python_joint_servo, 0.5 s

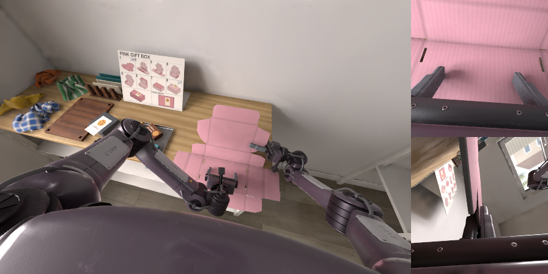R joints 40 24 -88 29 64 83 -48, 530 -123 961, 9 99 12, -89 3 46, 3. L joints 60 14 -131 102 31 -83 98, 400 -9 878, 78 -2 -63, -2 -100 0, 110. Torso joints 852. Base. Head 12 55. Camera 124 13 1553, 56 12 -82, 21 -98 0
right.servo_j([0.691, 0.426, -1.530, 0.508, 1.117, 1.450, -0.842])
right.gripper.move(0.003)
left.servo_j([1.044, 0.251, -2.294, 1.775, 0.545, -1.453, 1.711])
left.gripper.move(0.110)
torso.move(0.852)
base.move(0.000, 0.000, 0.000)
head.move(0.210, 0.959)

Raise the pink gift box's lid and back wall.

right.servo_j([0.723, 0.460, -1.653, 0.552, 1.222, 1.372, -0.823])
right.gripper.move(0.013)
left.servo_j([1.018, 0.268, -2.272, 1.763, 0.528, -1.431, 1.699])
torso.move(0.851)
